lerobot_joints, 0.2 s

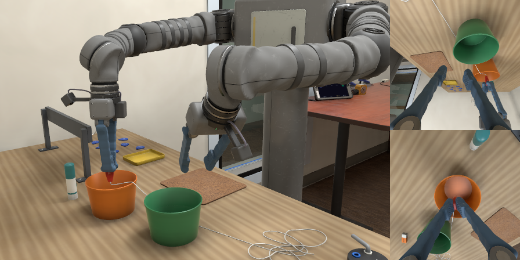R joints 84 23 -90 63 -125 98 -114, 673 -157 119, 5 3 -100, -82 -56 -6, 5. L joints 79 18 -78 47 -103 110 -134, 627 67 158, -29 -52 -80, 82 -57 7, 38. Camera 1204 485 423, -78 -57 -26, -59 81 -2
{"right_j1.pos": 83.5, "right_j2.pos": 23.0, "right_j3.pos": -89.7, "right_j4.pos": 63.1, "right_j5.pos": -124.9, "right_j6.pos": 98.4, "right_j7.pos": -114.1, "right_grip.pos": 4, "left_j1.pos": 78.6, "left_j2.pos": 17.8, "left_j3.pos": -77.5, "left_j4.pos": 46.5, "left_j5.pos": -102.8, "left_j6.pos": 109.8, "left_j7.pos": -134.1, "left_grip.pos": 31}

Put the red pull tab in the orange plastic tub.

{"right_j1.pos": 79.6, "right_j2.pos": 22.2, "right_j3.pos": -89.7, "right_j4.pos": 61.3, "right_j5.pos": -125.6, "right_j6.pos": 93.9, "right_j7.pos": -112.8, "right_grip.pos": 0, "left_j1.pos": 78.6, "left_j2.pos": 17.8, "left_j3.pos": -77.5, "left_j4.pos": 46.5, "left_j5.pos": -102.8, "left_j6.pos": 109.8, "left_j7.pos": -134.1, "left_grip.pos": 31}
